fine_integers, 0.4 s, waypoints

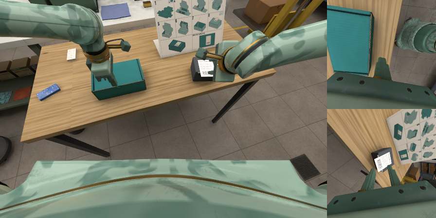R 481 -183 1046, 67 0 -74, 74 0 67, 34. L 441 194 1000, 0 0 -100, -98 -18 0, 0. Base. Head 0 62. Camera 123 1 1377, 47 0 -88, 0 -100 0
48100,-18292,104596,17926,17987,6918,3413,44101,19401,100014,24085,-20116,33,0,0,0,0,-19,10813

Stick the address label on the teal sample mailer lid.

51766,-21973,93357,17754,18219,6995,3413,44064,19342,100047,24100,-20128,31,20,-8,3,-5,-43,10797
